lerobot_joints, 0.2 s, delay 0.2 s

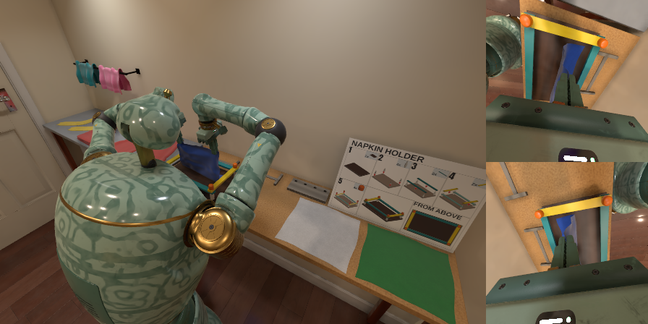R joints 133 3 -91 90 145 -113 32, 477 49 200, 14 -3 -99, -99 -2 -14, 2. L joints 118 60 -74 118 148 -127 18, 477 254 191, 13 -8 -99, 99 3 13, 2. Torso joints 173. Base. Camera -130 -466 687, 70 43 -57, 52 -85 0
{"right_j1.pos": 133.3, "right_j2.pos": 3.4, "right_j3.pos": -90.5, "right_j4.pos": 89.7, "right_j5.pos": 145.4, "right_j6.pos": -112.7, "right_j7.pos": 32.2, "right_grip.pos": 2, "left_j1.pos": 118.3, "left_j2.pos": 59.7, "left_j3.pos": -74.2, "left_j4.pos": 118.3, "left_j5.pos": 148.3, "left_j6.pos": -126.8, "left_j7.pos": 17.7, "left_grip.pos": 2, "t1.pos": 173.0, "forward.pos": 0.0, "left.pos": 0.0, "turn_left.pos": 0.0}

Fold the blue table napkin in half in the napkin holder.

{"right_j1.pos": 132.9, "right_j2.pos": 3.4, "right_j3.pos": -90.6, "right_j4.pos": 90.9, "right_j5.pos": 145.4, "right_j6.pos": -112.1, "right_j7.pos": 32.9, "right_grip.pos": 3, "left_j1.pos": 117.8, "left_j2.pos": 60.4, "left_j3.pos": -74.4, "left_j4.pos": 119.6, "left_j5.pos": 148.1, "left_j6.pos": -126.6, "left_j7.pos": 17.9, "left_grip.pos": 0, "t1.pos": 173.0, "forward.pos": 0.0, "left.pos": 0.0, "turn_left.pos": 0.0}
